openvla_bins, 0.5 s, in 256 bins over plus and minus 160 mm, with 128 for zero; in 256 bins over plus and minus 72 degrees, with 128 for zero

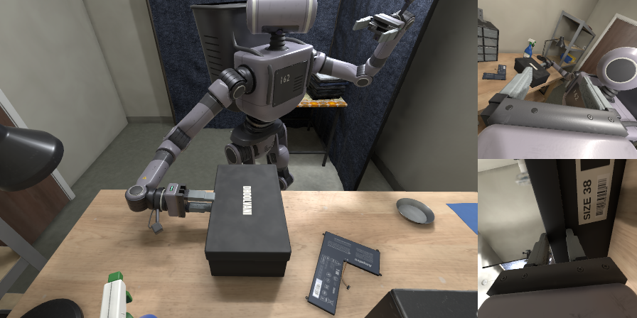R -82 127 639, 100 6 3, -7 79 61, 35. L 448 -438 751, -82 42 -39, -57 -68 47, 94. Camera 599, -3 -79 -61

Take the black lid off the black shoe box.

127 103 109 128 128 128 82 128 128 128 128 128 128 255
